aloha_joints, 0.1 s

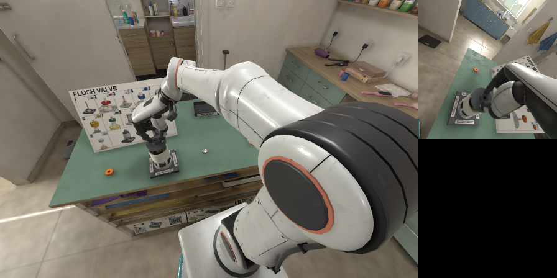R joints -6 -9 118 21 67 -96, 482 173 177, 1 2 -100, 42 91 2, 9, tips 22 45 176, 22 88 178, 10 62 90, -14 59 81, -31 59 73. Torso joints 462. Camera 14 128 647, 62 -25 -75, -37 -93 0
[-0.099, -0.160, 2.052, 0.370, 1.164, -1.675, 0.07, 0.022, 0.045, 0.176, 0.022, 0.088, 0.178, 0.010, 0.062, 0.090, -0.014, 0.059, 0.081, -0.031, 0.059, 0.073, 0.462]

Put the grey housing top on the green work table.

[-0.120, -0.166, 1.981, 0.316, 1.224, -1.617, 0.00, 0.022, 0.054, 0.174, 0.024, 0.078, 0.175, 0.010, 0.063, 0.089, -0.014, 0.060, 0.079, -0.030, 0.059, 0.073, 0.462]
